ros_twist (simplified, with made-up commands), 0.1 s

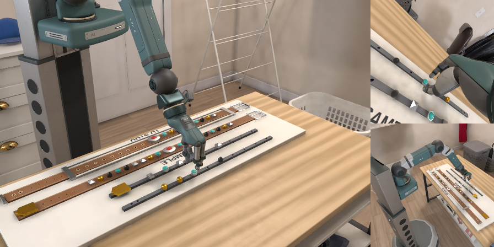R 692 -213 780, 0 0 -100, 94 -34 0, 15, tips 15 26 125, 15 67 126, 6 43 74. Base. Camera 1165 -978 1382, -48 74 -47, 84 55 0

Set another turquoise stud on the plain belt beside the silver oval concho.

twist: {linear: {x: 0.012, y: -0.006, z: -0.014}, angular: {x: 0.00, y: 0.00, z: 0.00}}
gripper: {position: 0.014}
thumb: {thumb_x: 0.000, thumb_y: 0.000, thumb_z: 0.000}
index: {index_x: 0.000, index_y: 0.000, index_z: 0.000}
middle: {middle_x: 0.000, middle_y: 0.000, middle_z: 0.000}
cmd_vel: {linear: {x: 0.000, y: 0.000}, angular: {z: 0.00}}
